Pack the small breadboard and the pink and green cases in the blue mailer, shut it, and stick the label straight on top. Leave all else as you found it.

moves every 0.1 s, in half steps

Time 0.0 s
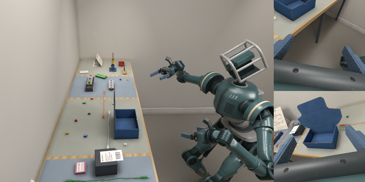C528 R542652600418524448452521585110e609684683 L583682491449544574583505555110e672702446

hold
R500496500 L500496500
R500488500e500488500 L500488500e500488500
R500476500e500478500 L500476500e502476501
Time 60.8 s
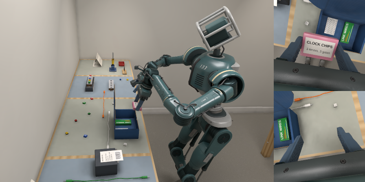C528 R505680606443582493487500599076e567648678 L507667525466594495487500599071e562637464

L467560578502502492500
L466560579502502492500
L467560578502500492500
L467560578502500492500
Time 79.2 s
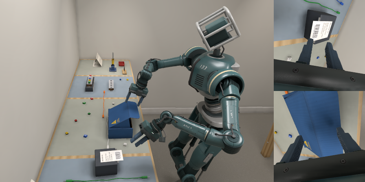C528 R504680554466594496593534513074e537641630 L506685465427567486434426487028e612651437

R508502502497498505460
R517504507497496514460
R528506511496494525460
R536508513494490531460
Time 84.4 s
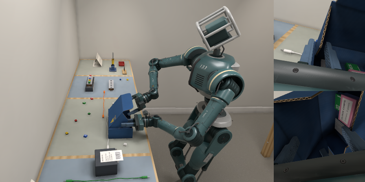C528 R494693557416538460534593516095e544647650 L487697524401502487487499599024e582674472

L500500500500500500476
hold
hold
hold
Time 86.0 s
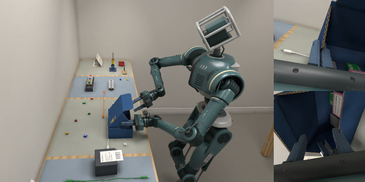C528 R508689559418542462538591517056e545646653 L487697524401502487487500599002e582674472

R544452499509508480500
R530444496510512473500
R523440492512512470500
R516442491511512467500
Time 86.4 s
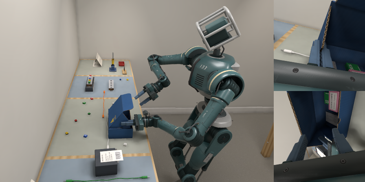C528 R514677558425560472557580521056e541639649 L487697524401502487487500599002e582674472

R507446490511514467500
R492454489510514469500
R479460484508512468500e482460463
R471464482507512467500e484460459
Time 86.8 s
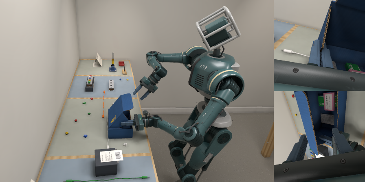C528 R511667556440579484576562520056e536630641 L487697524401502487487500599002e582674472

R467466482507512467500
R459480482507512467500
R449494481507512467500
R440512481504510468500
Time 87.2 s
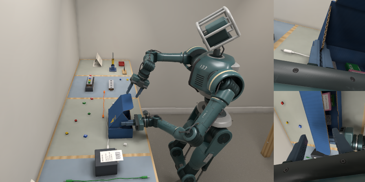C528 R502664551461592493591539516056e534625631 L487697524401502487487500599002e582674472

R436520483504508472500
R448518487502508480500
R468512492502506488500
R485506499
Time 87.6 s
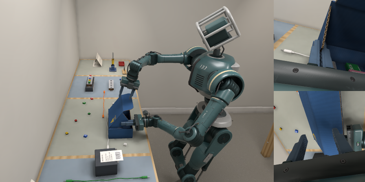C528 R492667548475597497596525512056e533625621 L487697524401502487487500599002e582674472

R496502500500500500500
R497500501
hold
R499502502
R504518502
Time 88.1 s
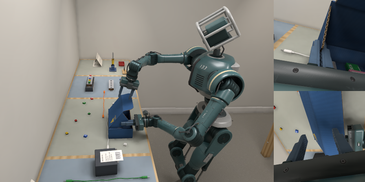C528 R492668549474597497596526512056e533625621 L487697524401502487487500599002e582674472

R504538505500498500496
R504554505
R499560502500500500493
R491556500
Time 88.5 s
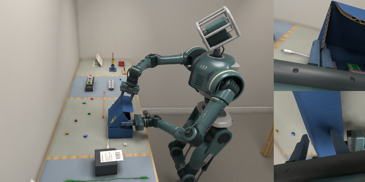C528 R492678549474597496596526513048e533631622 L487697524401502487487500599002e582674472

R483546498502500501495
R482534499
R485524499499500497500 L500498500503500499500
R491514500500500496500
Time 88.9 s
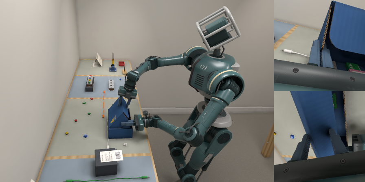C528 R490684549474597497596526513043e534633620 L487697524401502487487500599002e582674472

R497508501
hold
hold
L501498498502500501514
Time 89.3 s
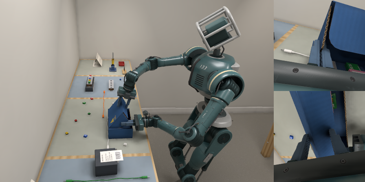C528 R489685549476597497596524513044e534634619 L487697524401502487487500599004e582674472

L504498497
L518502501e505496491
L538502502501500498512
L558500502503498499500
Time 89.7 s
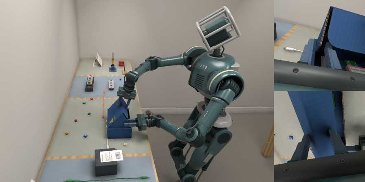C528 R489685549476597497596524513044e534634619 L493696524401502487487499599028e584674470

R498502499499500502490 L569498499505496498500
R496512500499500506500 L549492486515494497500
R496524500500500513500 L525488470526490494500
R500528500498500524496e502510522 L512488461531488494500
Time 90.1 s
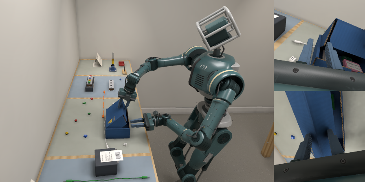C528 R489688549469595496594531513033e534635620 L502694520402507482481485597028e590675466

R506528501498498533500 L509488459533486493500
R510528503496498537500 L507488458533486493500
R512530502494500536500 L506488460531486494500
R509520500497500523500 L505494473521490495500
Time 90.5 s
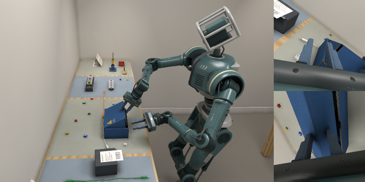C528 R491694549446584492583555511032e535639627 L504692511405517475471464589028e594674461

R503510499500500509500 L501498489
L499500497
hold
R500500500500500500500 L500500500500500500500
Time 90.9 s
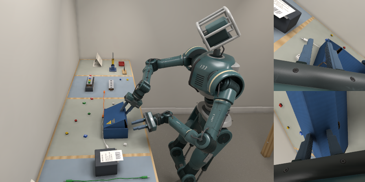C528 R491694549444583492582556511032e536640627 L504692510405518475470463588028e595674460

hold
hold
hold
hold
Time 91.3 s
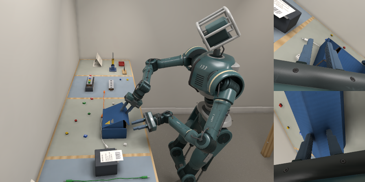C528 R491694549444583492582556511031e536640627 L504692510405518475470463588028e595674460

hold
hold
hold
R510488503499498506531
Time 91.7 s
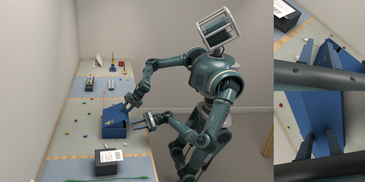C528 R492694549444582492582557511031e536640627 L504692510405518475470463588028e595674460

R520476509499498515500
R530474512497496526500
R534478512496492532500
R532492513493490533500
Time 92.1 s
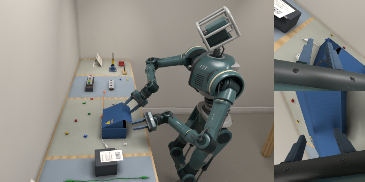C528 R498688552429569487568572512062e537640633 L504692510405518475470463588028e595674460

R527508510493490533500
R523516508493490533500
R523516508493490533500
R521518507493490533500e513526514
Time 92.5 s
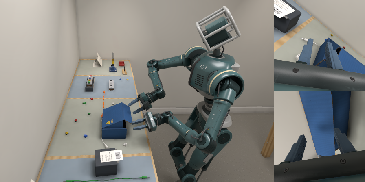C528 R503691554415549478547587512062e540646639 L504692510405518475470463588028e595674460

R512520507493490533500e513526509
R497524505493490533500e514528508
R485528503492490532500e514530503
R472522501493492526500e509520500
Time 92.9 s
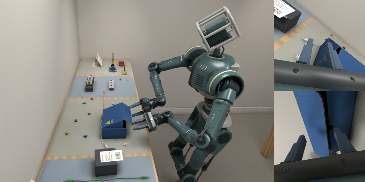C528 R502697555408526470525597508062e543652640 L504692510405518475470463588028e595674460

R467510498496496516500
R465502497
R470498497499500502469 L499502502
R476490498 L498504504496502500500
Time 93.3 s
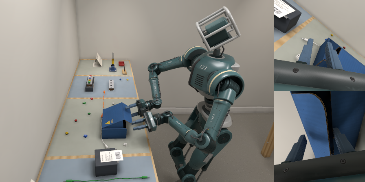C528 R495697554407521468519598507055e543652639 L504692511405518475470463588028e595674460

R485482499 L496506507490504501500
R488472498 L493508512481508506500
R489462499 L489512519475512509500
R488454500500500500497e490470506 L488516523470512509500
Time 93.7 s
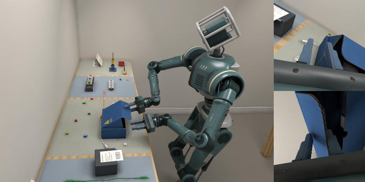C528 R493692554407521468519598507031e542649640 L503694513403511478476474593028e593675462

R491450500e489466508 L488518526468512508500
R489448499e492470507 L487516527468514508500
R489450499e493472508 L483514527471512507500
R489460499 L472510535482508504500
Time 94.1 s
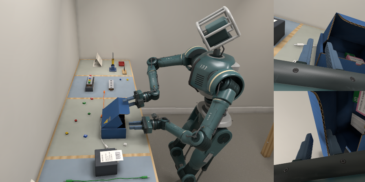C528 R490680553407521468519598507030e540642642 L499698520401501486486497599028e590675465

R492470498 L465504540
R496484500 L476500528497502501500
L493500510
R500498500
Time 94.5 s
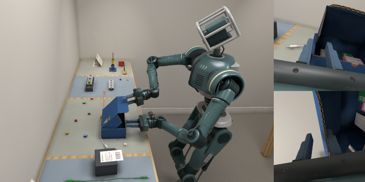C528 R489677553407521468519598507030e539640643 L494698524401500487487499599028e586676470

hold
L496502500500498500496
L478508499501498503500
L458514498502498505500
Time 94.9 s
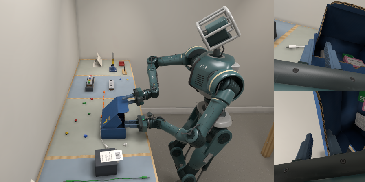C528 R489676553407521468519598507030e539640643 L491699524401498486486499599024e585676472

L444512494
L438504493501500503500
L447500492
L463500493
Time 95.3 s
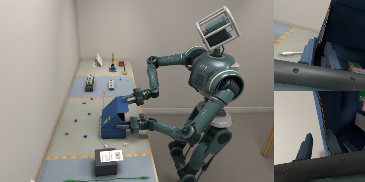C528 R489677553407521468519598507030e539640643 L479700523401496486486498599024e580675477

L481500497
hold
hold
L500500500500500500476
hold
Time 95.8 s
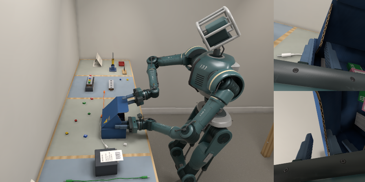C528 R489677553407521468519598507030e539640643 L478700522401497486486498599021e579675478

hold
hold
hold
hold
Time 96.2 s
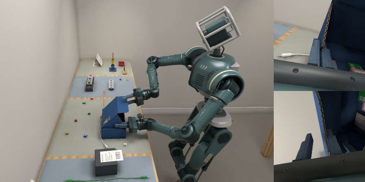C528 R489677553407521468519598507030e539640643 L478700522401497486486498599002e579675478

L500500500500500500500
hold
R503500499499500497504
R515498501501502494500
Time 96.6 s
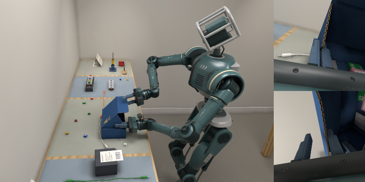C528 R490676553408522468521598507034e539640643 L478700522401497486486499599002e579675478

R532494504502504488522
R552488505505506478500
R562484504507508470500e491476495
R539482499509508466500
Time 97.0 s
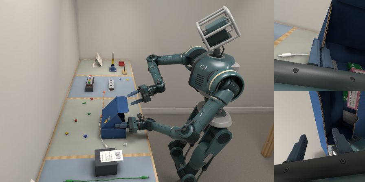C528 R501674554412540474538592510056e538637643 L478700522401497486486499599002e579675478

R512482495508508464500
R498482492508508464500
R496482491508508464500
R495482493508508464500
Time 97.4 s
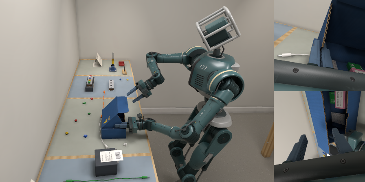C528 R501670553423561481559579513056e536631639 L478700522401497486486499599002e579675478

R493484492507506463500
R484498491506506464500
R473512490506506464500
R467520489504506463500
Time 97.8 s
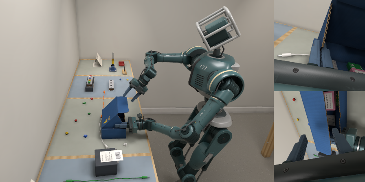C528 R496670551445583489581556514056e534627633 L478700522401497486486499599002e579675478

R465522490504508463500
R462524491506508464500
R463526489505506466500
R470530493504504472500
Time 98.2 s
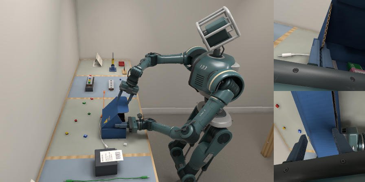C528 R489676548468595495594532512056e533628623 L478700522401497486486499599002e579675478

R475534496502504480496
R480540498
R482544499501502498495e501510485
R479540500e501510485
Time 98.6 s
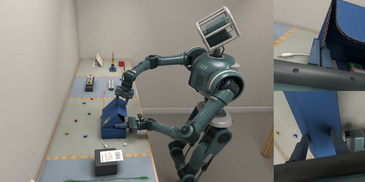C528 R484684548475597496596526511048e533630617 L478700522401497486486499599002e579675478

R476534498
R478528499501500498500
R481518501501500498495
R484512500499500506500
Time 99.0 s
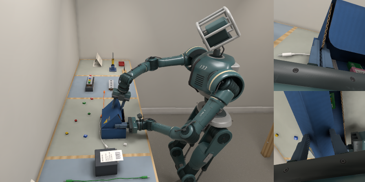C528 R480688547475597496596525511044e534632613 L478700522401497486486499599002e579675478

R486512501500500513490
R486510501499500522500
R487510502497500526490
R487506502497500526500
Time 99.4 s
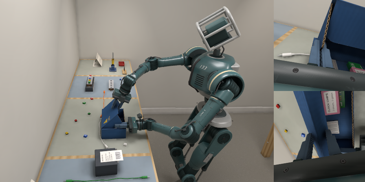C528 R477688547459591494591541511027e534633616 L478700522401497486486499599002e579675478

R490506501497502526490
R488504500497502526500
R493504501497500521490
R493502501498500517490
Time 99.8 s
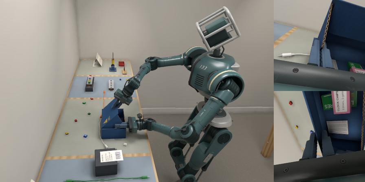C528 R475688546445583493583556509012e534634620 L478700522401497486486499599002e579675478

R497504501498500512500
R499504502499500506503
hold
hold
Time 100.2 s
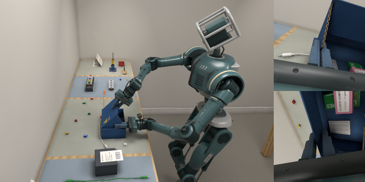C528 R475688546440580492579560509014e534635621 L478700522401497486486499599002e579675478

R500500500500500500497 L500500500500500500500
hold
R500500500500500500493
hold
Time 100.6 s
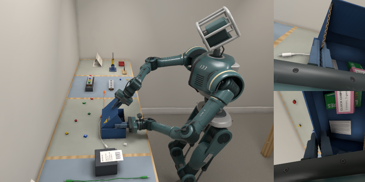C528 R475688546440580492579560509008e534635621 L478700523401497486486499599002e579675478

R503502499500500500505
hold
R500500500
R500500500498500499540
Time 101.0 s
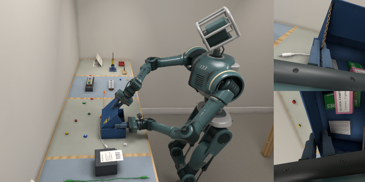C528 R475688546440580492579560510014e534635621 L478700522401498486486499599002e579675478

R500500500498500499540
R497498501500500500540
R498500499500500500532
R498500499
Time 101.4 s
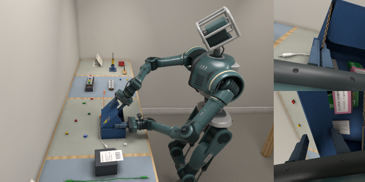C528 R475688546441580492580560509054e534635621 L477700522401498485485499599002e579675478

R500500500
hold
hold
hold
R508496502502500496500
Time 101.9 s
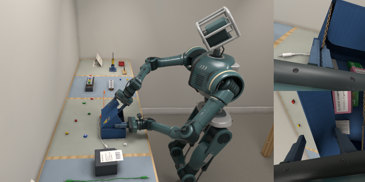C528 R475688546441580492580560509064e534635622 L477700522401498485485499599002e579675478

R520490502503500490500
R529482502501500485500
R532478504502502480500
R528470504503502474500
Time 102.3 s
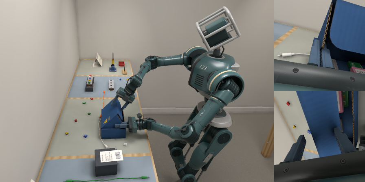C528 R481685547450586494586551510064e534633622 L477700522401498486486499599002e579675478

R522460501503500470500
R518462501502500471500
R513470500503500479500
R507482499502500488500
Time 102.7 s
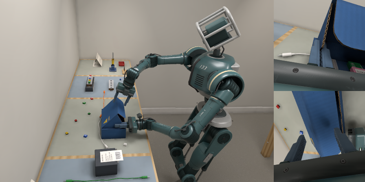C528 R485677548467594496594533511064e533628620 L478700522401498486486499599002e579675478

hold
hold
hold
hold
R504502502500500504476
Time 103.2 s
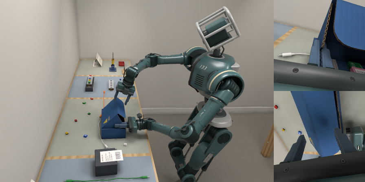C528 R485676548469595496594531511064e533628619 L478700522401498486486499599002e579675478

R511502506499500511500
R520504509497500521500
R531508510497500530500
R537510511497500535500
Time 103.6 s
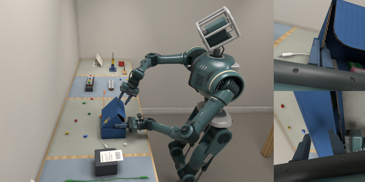C528 R489677549455589495589545511040e533629626 L478700522401498486486499599002e579675478

R539508512497500535500e504504534
R539506512497500535500
R537506511496500537500
R527512510498500538500
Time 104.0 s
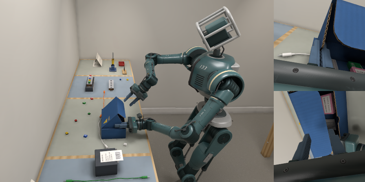C528 R498679552433574492573568508040e535631632 L478700522401498486486499599002e579675478

R515518510499500536500
R506522510497498535500
R502522508496498537500
R501522507498500538500
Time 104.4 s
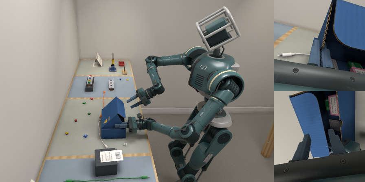C528 R500683554415552489552585506040e536638633 L478700522401498486486499599002e579675478

R501522507498500538500
R501520507496500537500
R496518507497498535500e507526488
R472514501498498529500e502514483
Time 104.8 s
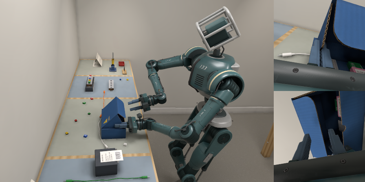C528 R500688556405527488527596503040e538644631 L478700522401498486486499599002e579675478

R452510497497500521500e500508487
R450506496499500515500e500506487
R463502496499500511496
R480492498
